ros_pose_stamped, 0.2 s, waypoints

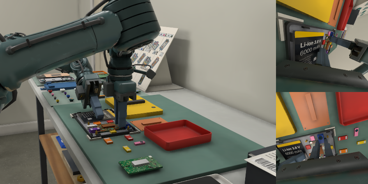R 432 11 37, -1 0 -100, 0 -100 0, 16. L 398 93 35, 2 -84 -54, -1 -54 84, 0. Base. Camera 118 -780 341, 41 88 -25, 91 -42 2
right_pose: {position: {x: 0.4319, y: 0.0106, z: 0.0368}, orientation: {x: 1.000, y: 0.001, z: -0.003, w: 0.001}}
right_gripper: {position: 0.0156}
left_pose: {position: {x: 0.3980, y: 0.0932, z: 0.0353}, orientation: {x: 0.877, y: -0.001, z: 0.012, w: 0.480}}
left_gripper: {position: 0.0000}
base: {forward: 0.0000, left: 0.0000, turn_left: 0.000}

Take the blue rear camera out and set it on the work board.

right_pose: {position: {x: 0.4330, y: 0.0105, z: 0.0410}, orientation: {x: 1.000, y: 0.000, z: -0.002, w: 0.001}}
right_gripper: {position: 0.0001}
left_pose: {position: {x: 0.3936, y: 0.0937, z: 0.0137}, orientation: {x: 0.888, y: 0.000, z: 0.000, w: 0.460}}
base: {forward: 0.0001, left: 0.0000, turn_left: 0.000}
